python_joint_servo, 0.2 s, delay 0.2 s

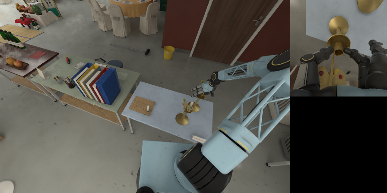R joints 47 57 29 97 -41 28 -88, 728 -307 256, 17 2 -99, -4 100 1, 29, tips 0 -27 175, 30 98 175, 0 25 177, -30 98 175. Torso joints 732. Base. Camera 13 208 1134, 59 4 -81, 7 -100 0
arm.servo_j([0.824, 0.990, 0.506, 1.690, -0.720, 0.488, -1.531])
arm.gripper.move(0.029)
arm.move_thumb(0.000, -0.027, 0.175)
arm.move_index(0.030, 0.098, 0.175)
arm.move_middle(0.000, 0.025, 0.177)
arm.move_ring(-0.030, 0.098, 0.175)
torso.move(0.732)
base.move(0.000, 0.000, 0.000)

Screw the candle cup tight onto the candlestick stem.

arm.servo_j([0.867, 1.010, 0.567, 1.693, -0.818, 0.511, -1.785])
arm.gripper.move(0.016)
arm.move_thumb(0.000, -0.027, 0.176)
arm.move_index(0.030, 0.124, 0.157)
arm.move_middle(0.000, 0.024, 0.178)
arm.move_ring(-0.030, 0.125, 0.157)
